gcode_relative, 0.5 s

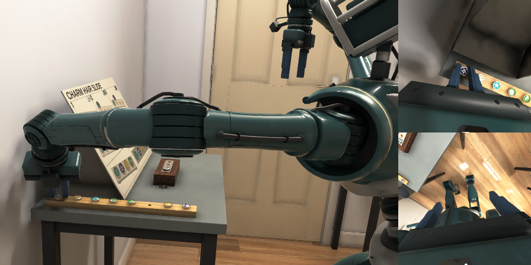R 270 -101 1127, 0 0 -100, 0 -100 0, 110. L 592 454 832, 39 -37 -85, -70 -72 -1, 18. Base. Camera -107 899 1178, 56 -80 -23, -81 -58 7

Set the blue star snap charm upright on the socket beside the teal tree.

T2 G91 G1 X-26.1 Y-6.9 Z38.5 A0.2 B0.4 C1.8 S0.0
